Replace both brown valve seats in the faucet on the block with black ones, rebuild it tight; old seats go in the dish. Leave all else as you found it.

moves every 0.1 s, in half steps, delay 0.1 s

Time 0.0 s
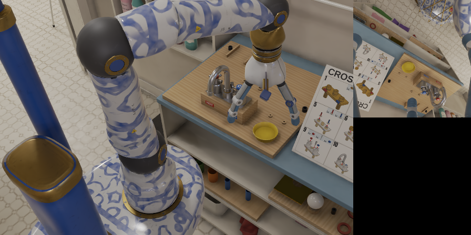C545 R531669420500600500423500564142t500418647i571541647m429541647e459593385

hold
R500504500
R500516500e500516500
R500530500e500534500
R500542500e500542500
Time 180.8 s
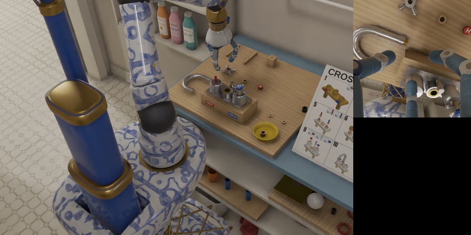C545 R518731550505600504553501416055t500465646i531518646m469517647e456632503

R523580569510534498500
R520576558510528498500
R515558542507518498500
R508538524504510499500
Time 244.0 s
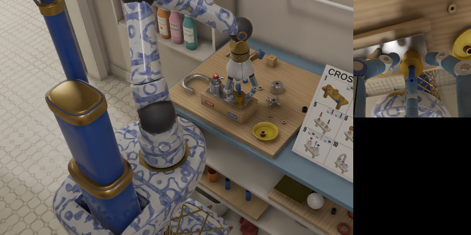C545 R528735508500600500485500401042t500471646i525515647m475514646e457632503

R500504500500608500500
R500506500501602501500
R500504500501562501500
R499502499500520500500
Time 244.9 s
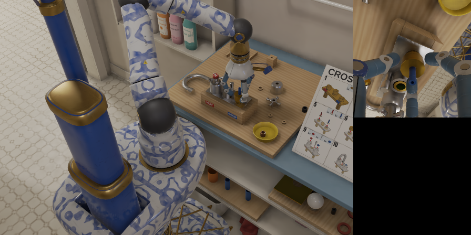C545 R528736508500600501424500435038t500473646i523514646m476513646e454640514

Rt500504500i496497500m504498500
Rt500504500i501500500m504498500
Rt500499500i499499500m501500500
Rt500506498i489494496m510495496
Rt500512494i482489491m517490491
R500500500500492500500t500511495i484491492m515491492
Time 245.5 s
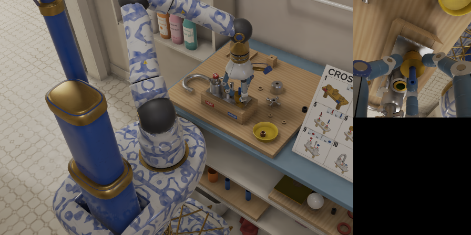C545 R528736508500600501424500434031t500477646i520512647m479512646e454640514

R500500500500454500500t500512495i483490491m517491492
R499498499499412501500
R499498499499392501500t500513495i482489491m518491491
R500500500500390500500t500515493i480488489m520490489
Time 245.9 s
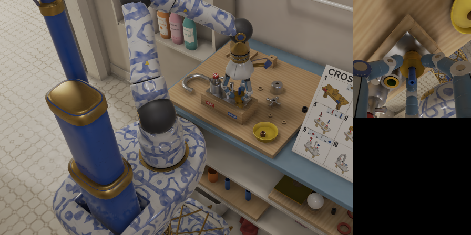C545 R528736508499600500471499404030t500477646i520511646m480511646e457634506

R500500500501390499500t500517492i477487487m522488488
R500498500500390500500t500518492m523488487
R500498500500390500500i476487486
R500498500500390500500e525478454
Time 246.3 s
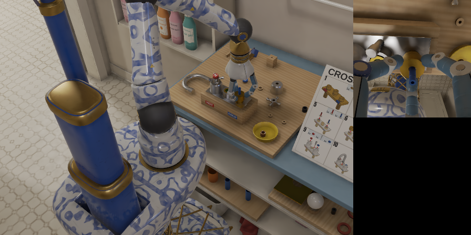C545 R528736508499600500553500415029t500478646i520512646m480511646e463626494

R500498497500392500500
R501498499500392500500
R500498500500392500500
R500498500500390500500
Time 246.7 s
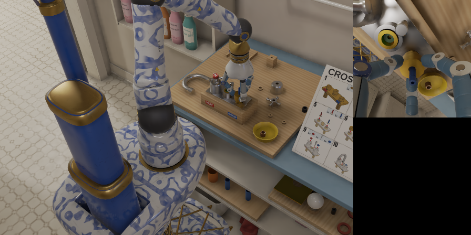C545 R528736508500600499599500483029t500478646i520512646m480511646e468623485

R500500500500390500500
R501500499500392500500
R501498499499390501500e510498490
R500498500499390501500
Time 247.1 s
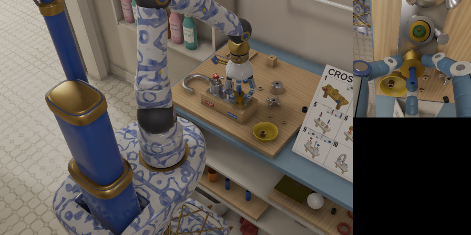C545 R528736508500600500578500562029t500478646i520512646m480511646e471622480

R500500500500392500500
R500500500500392500500
R500498500500390500500
R500498500500390500500
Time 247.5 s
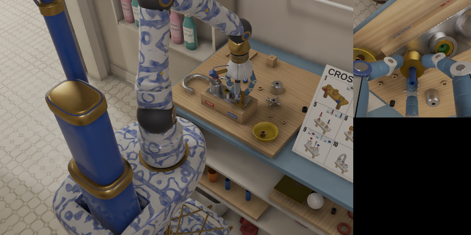C545 R528736508500600500506500600029t500478646i520512646m480511646e473621477

R500500500500390500500
R500500500500390500500
R500500500500390500500
R500498500500398500500
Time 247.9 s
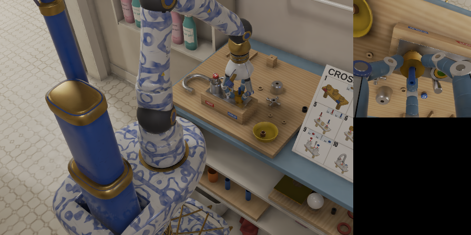C545 R528736508500600500429500570029t500478646i520512646m480511646e475621475

R500492500500438500500
R500488500500478500500
Rt500515493i479488489m519489489
Rt500512495i483490492m516491492
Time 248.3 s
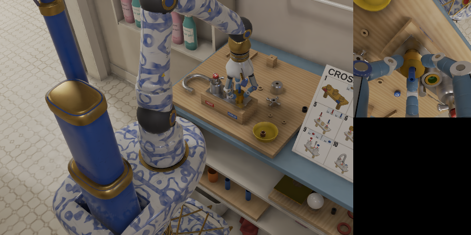C545 R528734508500600500412500548029t500478646i520512646m480511646e474621474

Ri482490491m517490492
Rt500515494i479489489m519489490
R500494500t500518492i476487486m522487487
R500476500
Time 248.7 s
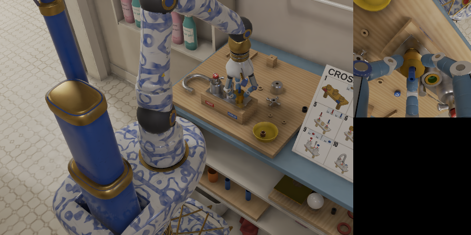C545 R528734508500600500412500548029t500478646i520512646m480511646e474621473

R500456500
R500434500
R500424500
R499438510
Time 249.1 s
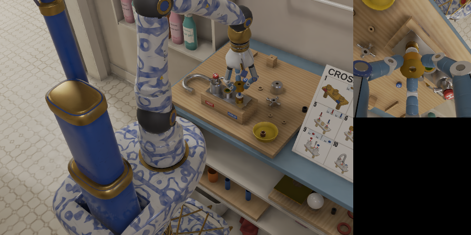C545 R528721508500600500412500548029t500478646i520512646m480511646e471619465

R498464526
R495500557
R492528586
R491548605e516522596
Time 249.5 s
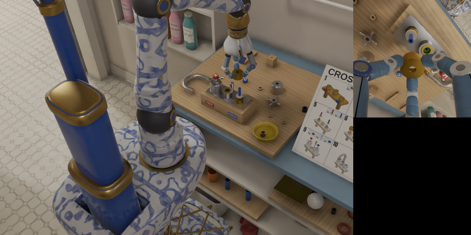C545 R527719519500600500412500548029t500478646i520512646m480511646e472620472

R488558611
R488564611
R491568608
R491574605
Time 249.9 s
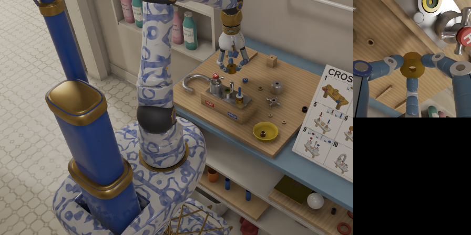C545 R525733544500600499412500548029t500478646i520511646m480511646e475628495

R491580596
R493578571
R495572545
R498554523
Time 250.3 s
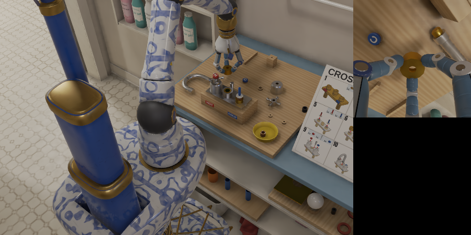C545 R523750560500600499412500548029t500478646i520511646m480511646e479640511

R502534507
R501514499
hold
R500500500
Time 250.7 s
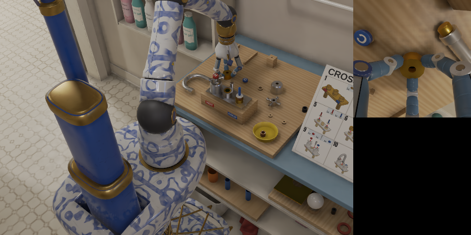C545 R523754561500600500412500548029t500478646i519512646m481512646e480642513

hold
hold
hold
Rt500509496i488493495m511492495
Rt500501500i499500500m501500500
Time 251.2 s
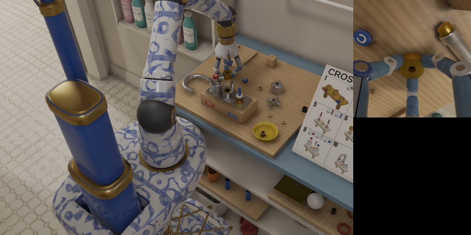C545 R523754561500600500412500548029t500478646i519512646m480512646e480642513

Rt500499500i501500500m499500500
Rt500499500i501501500m499501500
Rt500498500i501501500m499501500
Rt500498500i502501500m498501500
Rt500497499i503501499m498501499
Rt500498500i503501500
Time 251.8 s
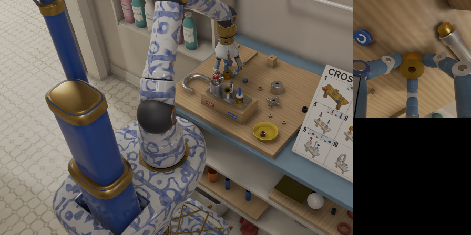C545 R523754561500600500412500548037t500474646i522514646m477514646e480642513

Rt500498500m498501500
Ri502500501
R500486500
R500462500t500499500i501500500e486486489
R500436486500506500500
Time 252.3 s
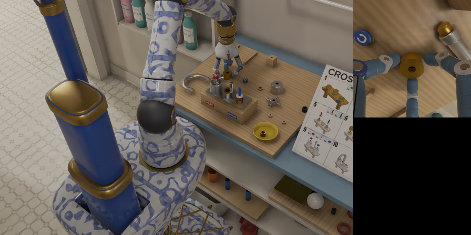C545 R523752561500600500412500548041t500472646i525514647m476515646e479640512

R503418462500514500500
R507414435500520500500
R510422415499524501500
R511432399499526501500
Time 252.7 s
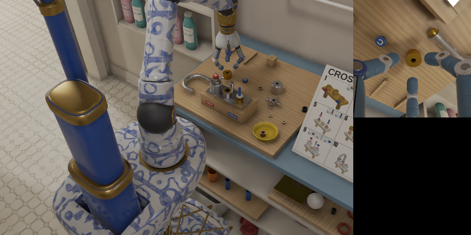C545 R524735551500600501419500558041t500471646i525514646m475515646e475629497

R512440392497526500500
R512450387497528500500
R512462381497530500500
R512476387496528501500
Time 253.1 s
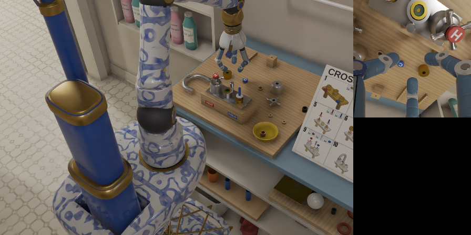C545 R526723527500600501432499574042t500471646i525514646m475515646e472621476

R511494402497526503500
R507520432499520501500
R504544465497512500500
R503552489497506500500
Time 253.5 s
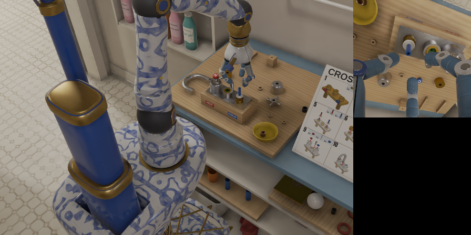C545 R528724509500600501446499584042t500471646i525514646m475515646e471620469

R501544496
R500526497
R500510500
hold
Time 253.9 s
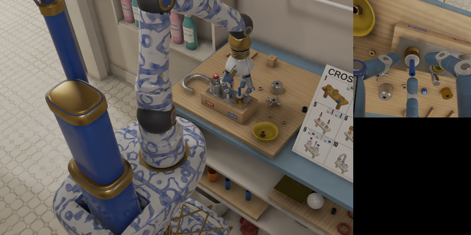C545 R528732508499600500447500585042t500471646i525514646m475515646e473620474

hold
Rt500502500i498499500m501499500
Rt500504500i496498500m503498500
hold
Rt500504500i496498500m503498500
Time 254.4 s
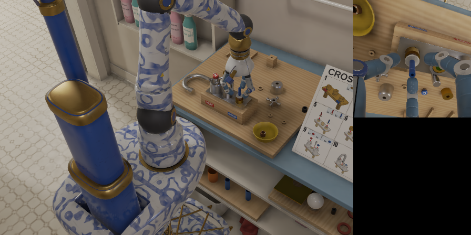C545 R528732508500600500447500585037t500474646i523513646m477514646e473620474

Rt500504500i496498500m503498500
Ri496498500m503498500
Rt500504500i496498500m503498500
Rt500504500i496497500m503498500
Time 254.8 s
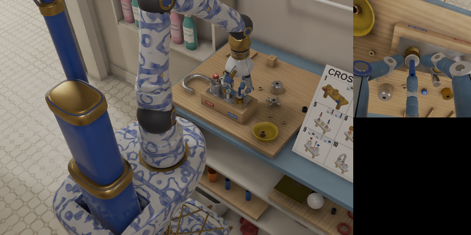C545 R528732508500600500447500585028t500478646i518511646m480512646e473620474

Ri496497500m503498500
Rt500504500i496497500m504498500
Rt500504500i496498500m504498500
Ri496498500m504498500
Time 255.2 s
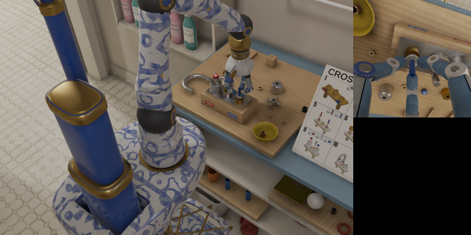C545 R528732508500600500447500585018t500483646i514508647m484509646e473620474

Rt500504500i496498500m504498500
Rt500504500i496497500m504498500
Ri496497500m504498500
Rt500504501i495497500m504497500
